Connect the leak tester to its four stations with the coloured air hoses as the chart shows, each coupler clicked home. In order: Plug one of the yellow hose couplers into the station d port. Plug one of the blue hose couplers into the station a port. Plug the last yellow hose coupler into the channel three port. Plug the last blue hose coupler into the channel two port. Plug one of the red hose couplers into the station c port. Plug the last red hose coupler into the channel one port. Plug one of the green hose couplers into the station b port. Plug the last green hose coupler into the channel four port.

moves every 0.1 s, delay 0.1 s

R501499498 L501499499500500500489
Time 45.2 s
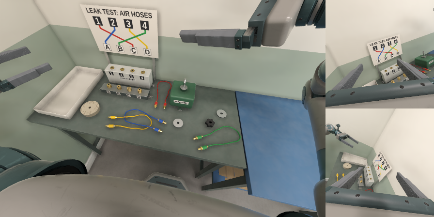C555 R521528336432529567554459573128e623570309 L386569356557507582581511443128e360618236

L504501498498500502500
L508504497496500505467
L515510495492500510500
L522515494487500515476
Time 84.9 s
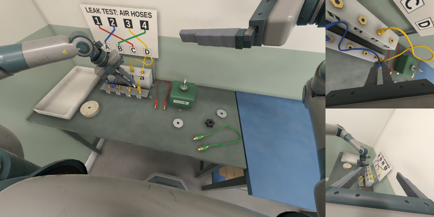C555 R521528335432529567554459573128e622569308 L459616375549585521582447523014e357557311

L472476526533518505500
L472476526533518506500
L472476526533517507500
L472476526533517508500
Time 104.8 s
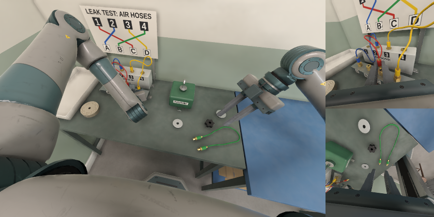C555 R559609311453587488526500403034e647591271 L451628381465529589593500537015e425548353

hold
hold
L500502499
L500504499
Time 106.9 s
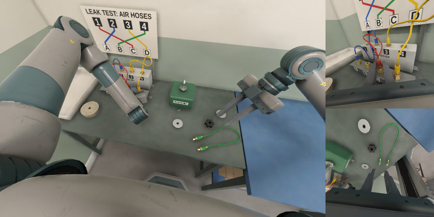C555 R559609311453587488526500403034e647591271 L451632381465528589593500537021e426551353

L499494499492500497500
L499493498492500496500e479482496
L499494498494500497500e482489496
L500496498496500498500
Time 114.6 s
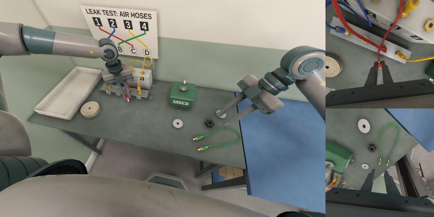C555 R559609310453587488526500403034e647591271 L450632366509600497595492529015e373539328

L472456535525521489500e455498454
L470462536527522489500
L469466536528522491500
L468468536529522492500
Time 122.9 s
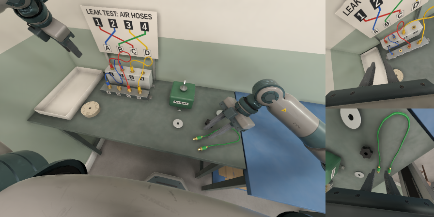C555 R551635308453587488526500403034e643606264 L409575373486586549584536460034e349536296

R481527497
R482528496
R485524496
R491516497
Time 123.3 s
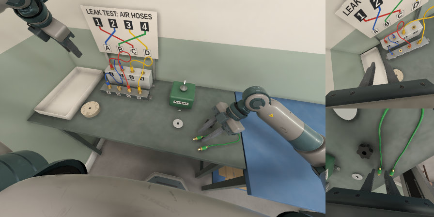C555 R546643307452587487527500404034e640611264 L409575373486586549584536460034e349536296

hold
hold
R500500499500500500466
hold
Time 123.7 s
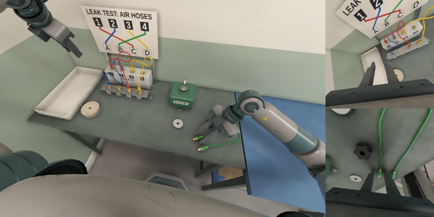C555 R544645307452587487527500404022e639613263 L409575373486586549584536460034e349536296

hold
hold
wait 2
R499491501502499500500
R498480503503498501500
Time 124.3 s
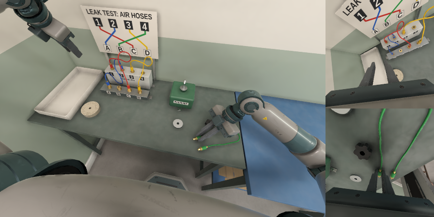C555 R544645307452587487527500404014e639613264 L409575373486586549584536460034e349536296

R497463504506496500500
R497449504508495499500
R497436500510495498500
R498428494510495496500
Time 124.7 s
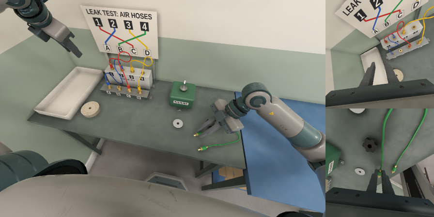C555 R543632309453588492531508405014e639607270 L409575373486586549584536460034e349536296

R499423488510496494500
R499422483509496493500
R499422481509497492500
R498422480509496492500
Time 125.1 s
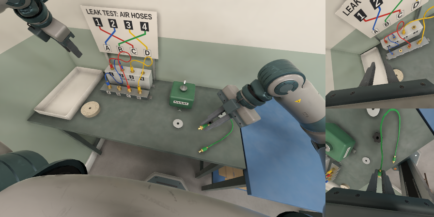C555 R543608305459591500535516408014e638592284 L409575373486586549584536460034e349536296

R493422481509495493500
R487423483510494494500
R476426486511491495500
R465429488512489496500
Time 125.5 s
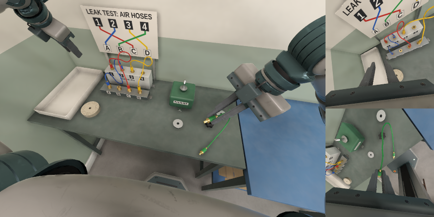C555 R539584300466594508542523412014e632569301 L409575373486586549584536460034e349536296

R453435492513486498500e456409540
R444441496513484500500e465402524
R436449500513482502500e464410516
R431455503513481504500
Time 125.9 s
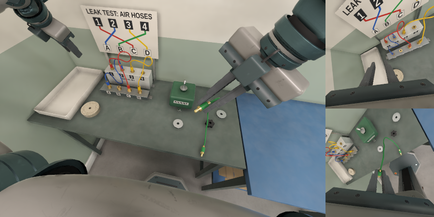C555 R524565299466593516556533424014e619539312 L409575373486586549584536460034e349536296

R426462506514481505500
R423467510514480506500
R421474512515480506500
R420478515516480506500
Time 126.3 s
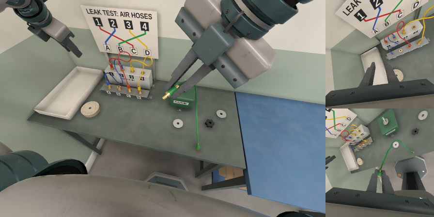C555 R500554302458589521568545442014e600526319 L409574373486586549584536460034e349536296

R420485519518480505500
R421492524520480503500
R424501531522481502500
R428510538523482500500
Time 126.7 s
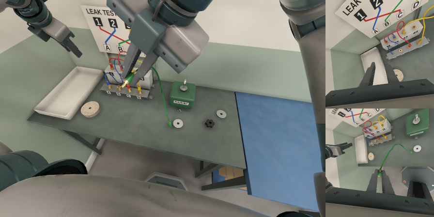C555 R476551309451583527576556468014e580525325 L410574373486586549584536460034e349536296

R435521544524484498500
R443529548525485496500
R452538552525487494500
R460545554525489493500
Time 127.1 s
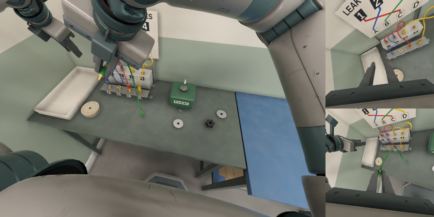C555 R455561325449576540583556498014e567529327 L410574373486586549584536460034e350536296

R468550555523491492500
R475554556522493491500
R481557556521495491500e485527504
R485559556521496490500
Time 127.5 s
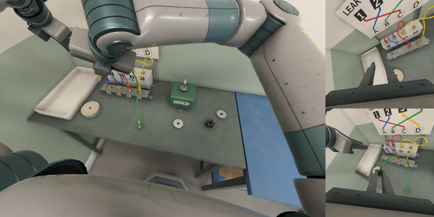C555 R448575340452571551587548515014e561537329 L410574373486586549584536460034e350536296

R487560556520496490500
R488560556520496489500
R487560555519496489500e479530501
R487560555520497488500e474529499 Le500500500
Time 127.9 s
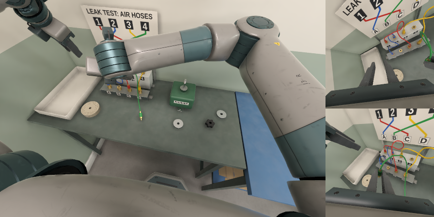C555 R443593358458565563590533527014e555545330 L410575373486586549584536460034e350536296

R488560553519497488500e471529499
R488560552519496487500e471535497 Le501503501
R489557547518495488500e474541496
R490553542517495488500
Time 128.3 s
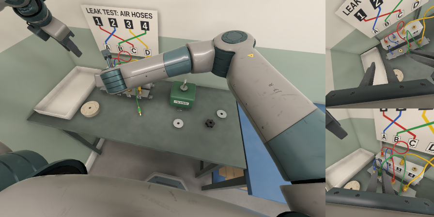C555 R439611374463557574593515535014e546553329 L410574373486586549584536460034e350535296

R493544532514496491500
R495533523510497493500
R498521513506498495500
R499511506
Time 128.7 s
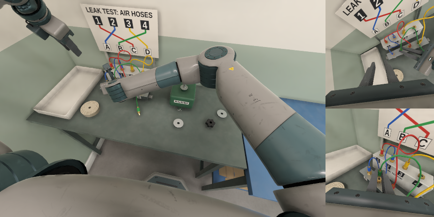C555 R436622383465550579592502539014e541562327 L410573373486586549584536460034e350535296

hold
hold
hold
hold
hold
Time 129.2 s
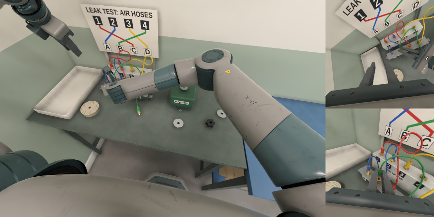C555 R436623384465550579592500540014e540563327 L410573373486586549584536460034e350535296

R501500499
R502505499501500500500
R502512499
R502516499
R501518499
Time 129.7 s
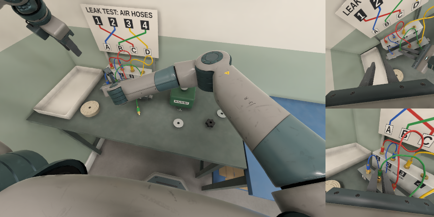C555 R436626384465550580592500540014e540565327 L410573373486586549584536460034e350535296

R501517499500500500500
R501518499499500500500
R501518499497500499500
hold
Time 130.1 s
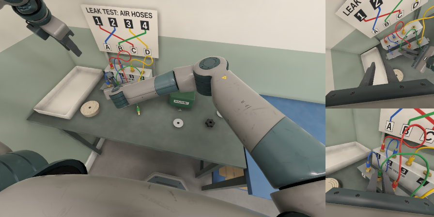C555 R436630384465548580592500540014e540569327 L410573373486586549584536460034e349535297

R501513499495500498500
R502513498
R502514498
hold
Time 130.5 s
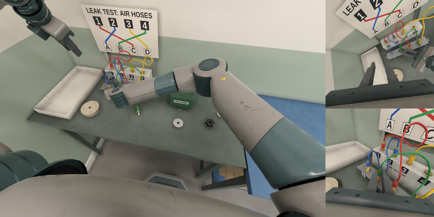C555 R436630385465549580592500540014e539569327 L410573374486586549584536460034e349535297

hold
hold
hold
R502508498
R502503498496500498520
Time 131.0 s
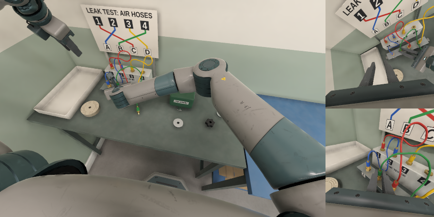C555 R436630385465549580592500540014e540569327 L410573374486586549584536460034e349535297

R502502498
hold
hold
R501494496
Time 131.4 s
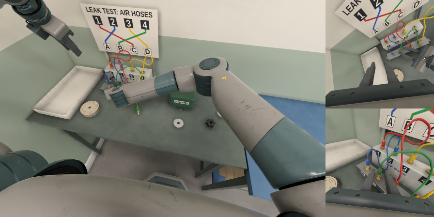C555 R437631384466551579592500540034e540568326 L410573373486586549584536460034e350535296

R504491492
R507485486499500500500
R513476476496500499500
R520469467491501497500e516467506
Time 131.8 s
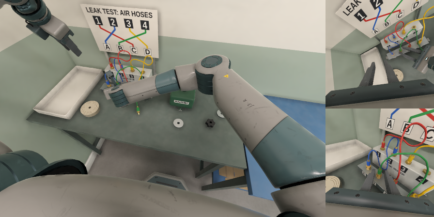C555 R438627380466553578592500540034e542566327 L410573373486586549584536460034e350535296

R526471463482501494500e519458507
R531477463474502491500 Le500501500
R532486466468502490500
R531491469464503489500
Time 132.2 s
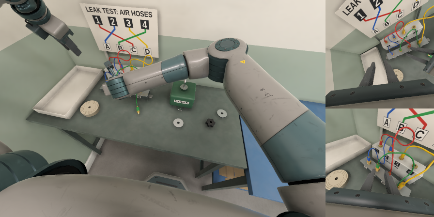C555 R446620370472571565592502538034e548552329 L410573373486586549584536460034e350535296

R530496472463503488500
R529498474463503488500
R528500475463503488500
R527502475463503487503
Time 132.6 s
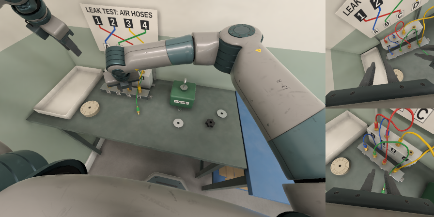C555 R457620362485595529594504533034e550547329 L410573373486586549584536460034e350535296

R526504475463503487500
R525507475464503487500
R523510477467503488500
R519514478470503488500
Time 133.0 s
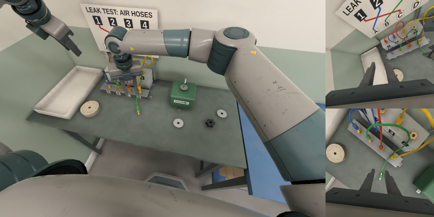C555 R463622355498600496596503528037e545550329 L410573373486586549584536460034e350535296

R514517483476502490500
R509518486482502492500
R506514491489501495500
hold
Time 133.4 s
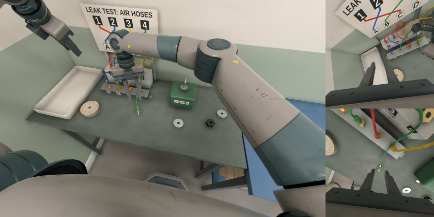C555 R467627351506596473597501526037e537556327 L410573373486586549584536460034e350535296

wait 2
R501499499
hold
R500500499
R501507497501500500500
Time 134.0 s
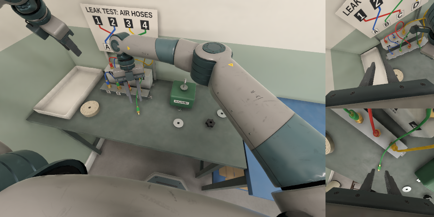C555 R467628351507596472597500526037e536557327 L410573373486586549584536460034e350535296

R501516494502501501497
R502528491503502501500
R502536489
R502536489
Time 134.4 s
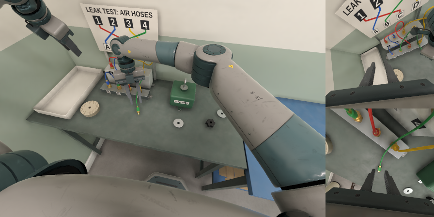C555 R467634349507596473597500525034e538561327 L410573373486586549584536460034e350535296

R502531490
R501520493
R501510496501500500500
hold
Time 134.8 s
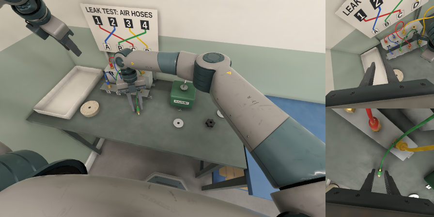C555 R467643347506596474597500524034e539565327 L410573373486586549584536460034e350535296

hold
hold
R501499499500500500466
hold
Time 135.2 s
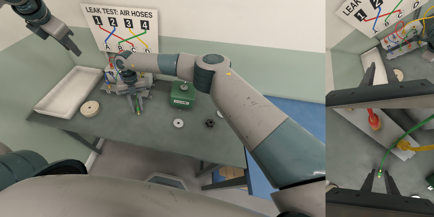C555 R467644347506597475597500524034e539565327 L410573373486586549584536460034e350535296

hold
hold
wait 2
R501491501501500500500
R501482503503501500500
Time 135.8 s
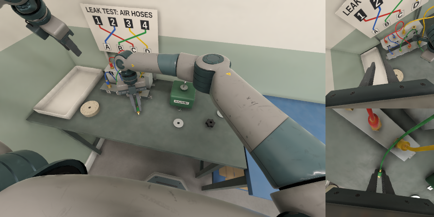C555 R467644347506596475597500524014e539565327 L410573373486586549584536460034e350535296

R500467509506501500500
R498457514510502501500
R494449524516503501500
R490448532523504501500
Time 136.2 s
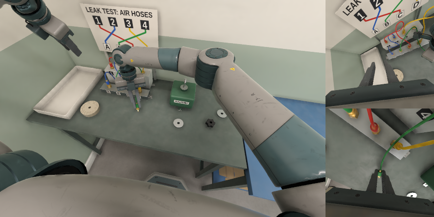C555 R467634350506598481597499523014e541557328 L410573373486586549584536460034e350535296

R488452538529505501500
R488458539533505502500
R490463539535505503500
R493466538535505503500
